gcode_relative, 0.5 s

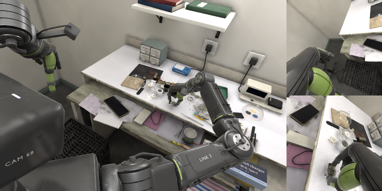R 461 -521 935, -1 2 -100, 89 46 0, 12, tips 15 28 124, 15 66 126, 7 44 70, -10 41 62, -22 40 56. L 359 -40 1223, 0 0 -100, -100 0 0, 96, tips 15 12 123, 21 -106 124, 4 -106 125, -13 -107 122, -28 -104 102. Camera -110 -171 1544, 71 -23 -67, -25 -97 7

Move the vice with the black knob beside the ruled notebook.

T1 G91 G1 X5.6 Y48.9 Z9.3 A-0.4 B0.2 C-1.4 S0.0
